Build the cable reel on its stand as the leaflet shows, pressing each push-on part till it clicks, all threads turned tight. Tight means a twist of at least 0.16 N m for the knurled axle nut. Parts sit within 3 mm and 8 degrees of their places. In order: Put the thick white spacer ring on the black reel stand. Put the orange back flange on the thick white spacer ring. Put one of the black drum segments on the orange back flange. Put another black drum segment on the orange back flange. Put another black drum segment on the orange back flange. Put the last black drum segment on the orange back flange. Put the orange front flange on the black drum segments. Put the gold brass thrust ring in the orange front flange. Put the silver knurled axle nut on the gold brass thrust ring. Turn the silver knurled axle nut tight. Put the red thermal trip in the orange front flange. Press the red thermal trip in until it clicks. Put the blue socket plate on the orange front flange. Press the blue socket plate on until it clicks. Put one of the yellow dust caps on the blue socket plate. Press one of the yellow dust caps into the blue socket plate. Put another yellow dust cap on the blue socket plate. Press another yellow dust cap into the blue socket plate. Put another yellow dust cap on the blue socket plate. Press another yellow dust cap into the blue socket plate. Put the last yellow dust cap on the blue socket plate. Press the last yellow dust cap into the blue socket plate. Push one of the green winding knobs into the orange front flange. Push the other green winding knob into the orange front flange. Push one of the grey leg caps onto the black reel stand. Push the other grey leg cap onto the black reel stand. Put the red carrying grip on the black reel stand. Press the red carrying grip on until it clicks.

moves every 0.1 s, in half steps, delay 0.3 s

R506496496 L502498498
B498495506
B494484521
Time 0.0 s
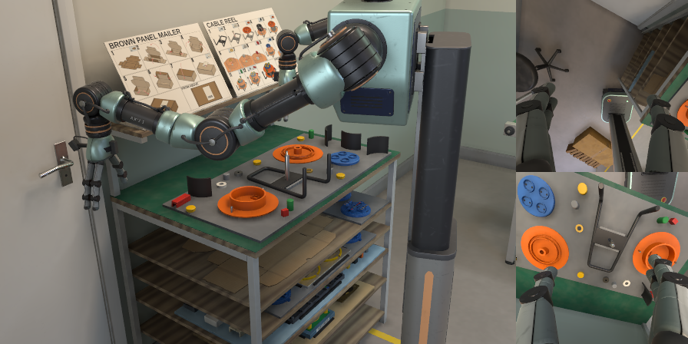C523 R521641718500600500469500405126t500425646i512574647m488574647e597558713 L403641567500600500531500595126t500575645i512426647m488426647e477598542

B490471539
B487462550
B487463548
B490471537
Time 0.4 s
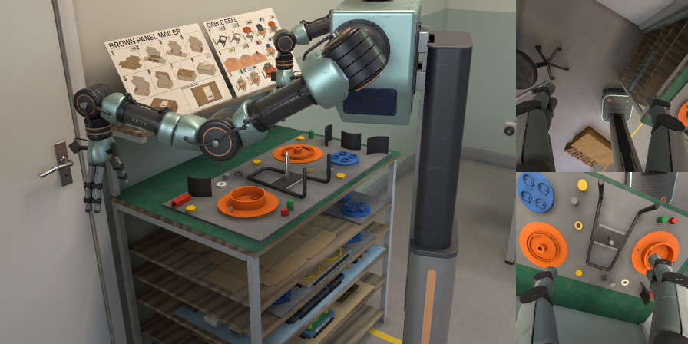C523 R517640718500600500473500404126t500425646i512574647m488574647e595558715 L405641562500600500527500596126t500575645i512426647m488426647e480597542

B495486519
L494504488
hold
hold
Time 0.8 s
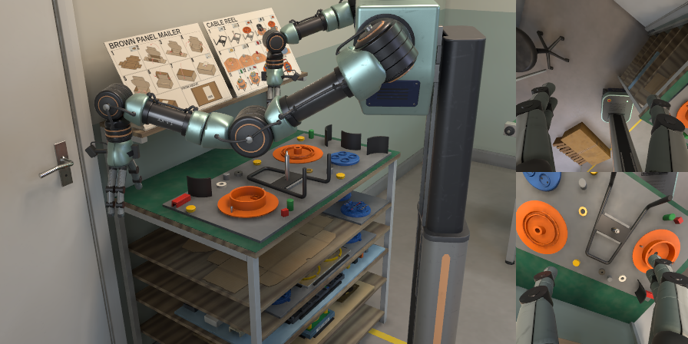C523 R510641724500600499485499401126t500425646i512574647m488574647e585558729 L418640556500600499515501599126t500575645i512426647m488426647e494598542

hold
hold
hold
hold
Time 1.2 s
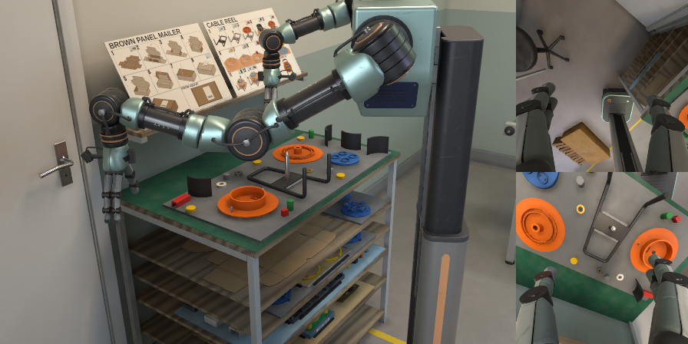C523 R508640720501600500485500401126t500425646i512574647m488574647e584558729 L415641552500600500515500599126t500575645i512426647m488426647e494597541

hold
hold
hold
R504498498 L504498498
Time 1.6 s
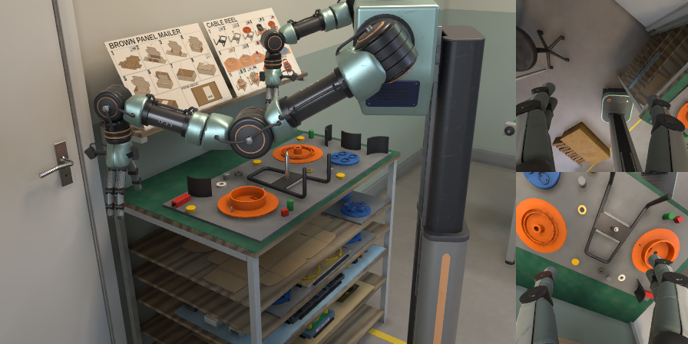C523 R509641723500600499485500401126t500425646i512574647m488574647e585558729 L417640555500600499515501599126t500575645i512426647m488426647e494598542

R504502506500506502500
R498512514500516506500
R492522518502526512500
R486532520502536514500
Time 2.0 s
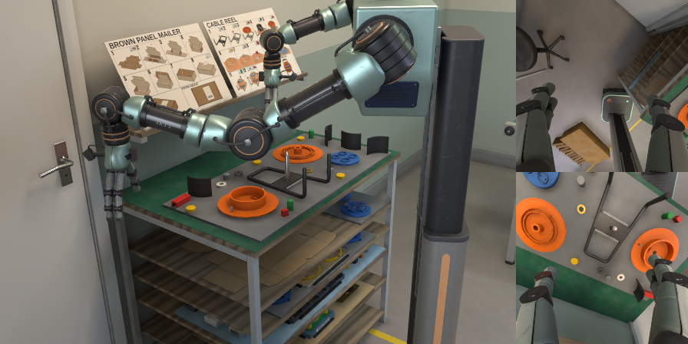C523 R508641722500600500485500401126t500425646i512574647m488574647e585559729 L416641553500600500515500599126t500575645i512426647m488426647e494597542

R482538522500544516500
R480544520498546516500
R484544520500544514500
R486542512500540512500 L502498498
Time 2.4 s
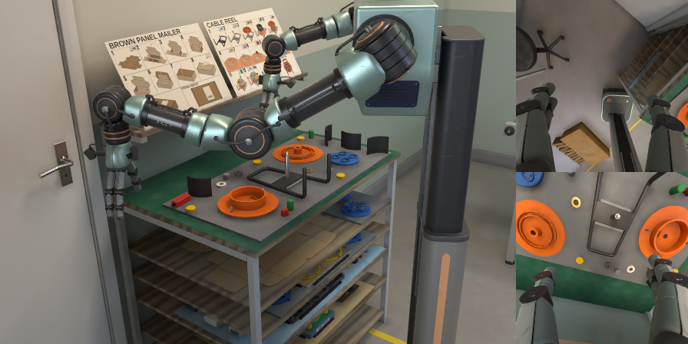C523 R505647726492600501464498407126t500425646i512574647m488574647e587566729 L417641554500600500515500599126t500575645i512426647m488426647e494598542

R490534506500532510500
R494522500498522506500
R498508498500510504500
hold
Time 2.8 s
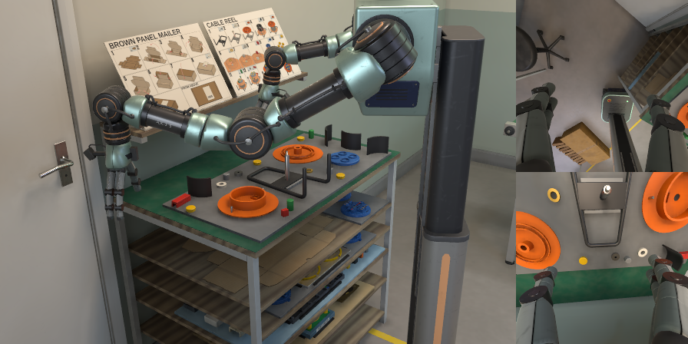C523 R501656730484599503438492422126t500425646i512574647m488574647e589583724 L417641554500600500515500599126t500575645i512426647m488426647e494598542

hold
R504496498500500500500
hold
R500502496500502500500t500505500i500495500m500495500
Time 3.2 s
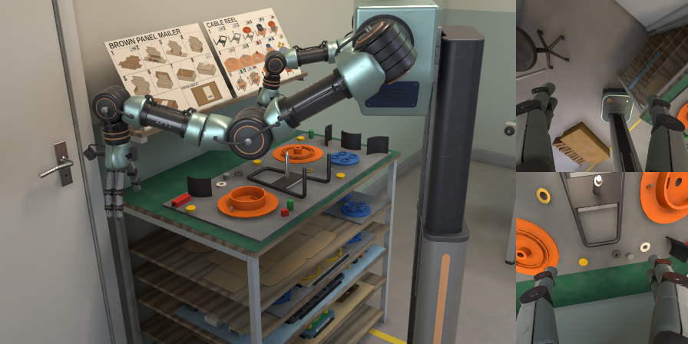C523 R500659730481598504433491427126t500425646i512574647m488574647e589587722 L417641554500600500515500599126t500575645i512426647m488426647e494597542

R480516486500508498500t500512500i500488500m500488500
R460530475500514496500t500511500i500489500m500489500
R444540465500518496500t500510499i500490499m500490499
R431552457502522494500t500507500i500490500m500490500
R423558451502526492500t500506500i500489500m500489500
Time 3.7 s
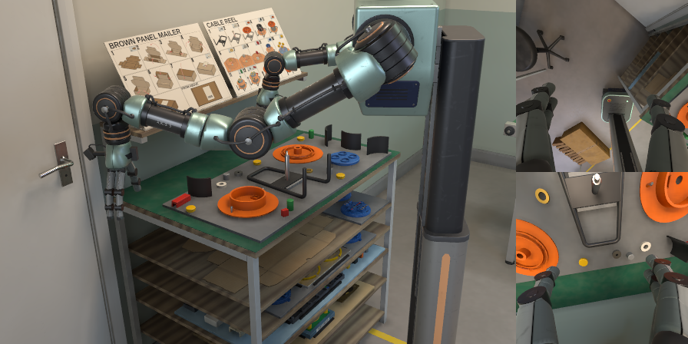C523 R498660730482598505431491428120t500431646i512568647m488568647e588594719 L417640554500600500515500599126t500575645i512426647m488426647e494597542

R421560449500526492500t500506500i500488500m500488500
R419562449500526494500t500506500i500489500m500489500
R419564451500528494500t500507500i500489500m500489500
R425558453500526494500t500508500i500488500m500488500
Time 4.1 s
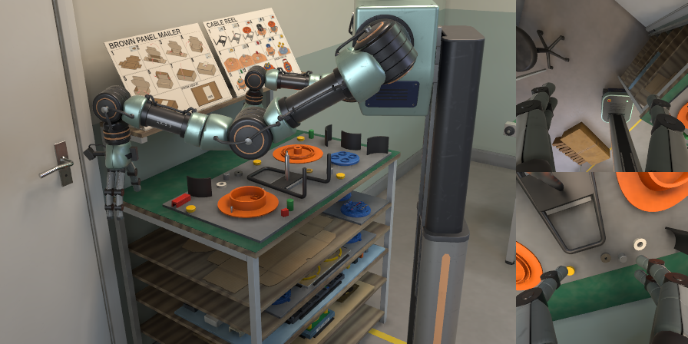C523 R484671722488599507420494440095t500442646i512554647m488554647e570617700 L416641554500600500515500599126t500575645i512426647m488426647e494597542

R431554457500524494500t500509500i500488500m500488500
R452538471502516496500t500509500i500495500m500495500
R478516486502508500500t500509500i500495500m500495500
Rt500509500
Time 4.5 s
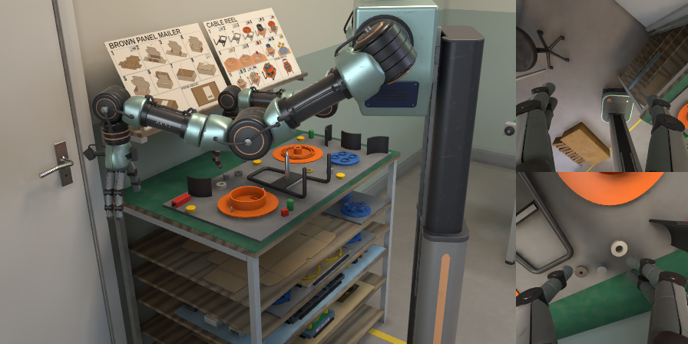C523 R467685711495600507410498457074t500450646i512541647m488541647e546620682 L416641554500600500515500599126t500575645i512426647m488426647e494598542

Rt500503499i500496499m500496499
Rt500515497i500487497m500487497
Rt500502500i500499500m500499500
Rt500513498i500493499m500493499
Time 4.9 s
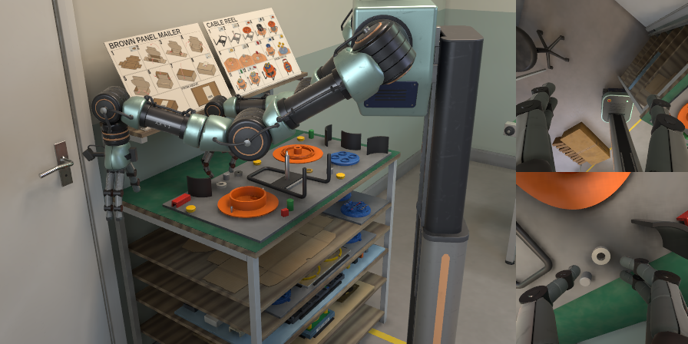C523 R460690708497600508407500464055t500461646i512533647m488533647e537617677 L416641554500600500515500599126t500575645i512426647m488426647e494598542

Rt500498501i500506501m500506501
hold
hold
hold
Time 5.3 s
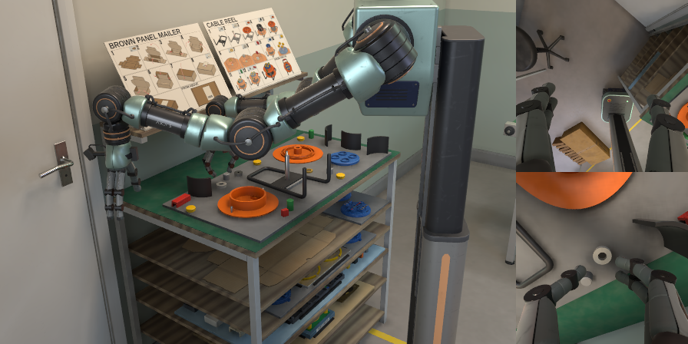C523 R460690708497600508407500464041t500469645i512527646m488527646e537617677 L417641554500600500515500599126t500575645i512426647m488426647e494598542

R506496498
R506494498t500499500
hold
hold
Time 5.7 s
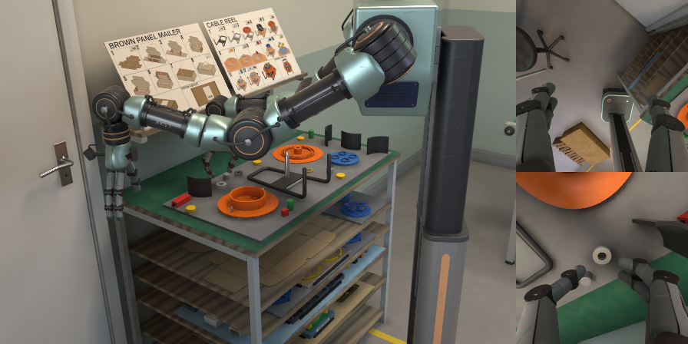C523 R461690708497600508407500464047t500468645i512531646m488531646e537617677 L417641554500600500515500599126t500575645i512426647m488426647e494598542

hold
R504526498
R504552500
R504556498
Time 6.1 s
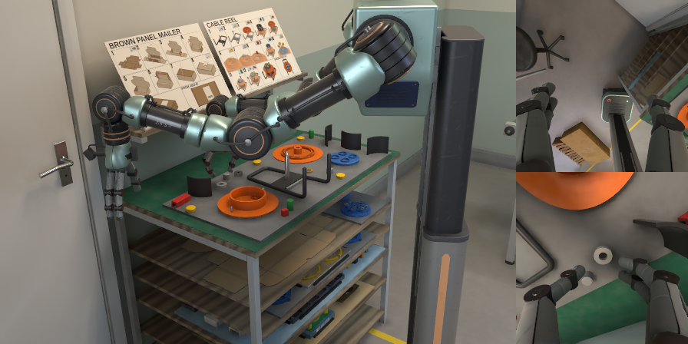C523 R461689708497600508407500464048t500467645i512532646m488532646e538618677 L416641554500600500515500599126t500575645i512426647m488426647e494598542

R502540498
R502520498
R502506498500500500500
hold
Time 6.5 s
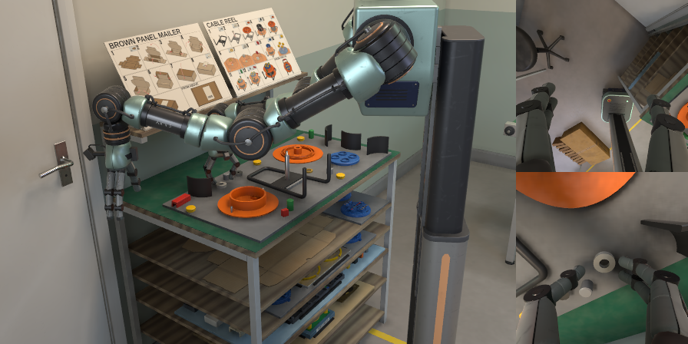C523 R461698708497600508407500464048t500467645i512532646m488532646e535616677 L417641554500600500515500599126t500575645i512426647m488426647e494598542

Rt500504500i500497500m500496500
Rt500512500i500489500m500488500
hold
Rt500501500i500499500m500499500
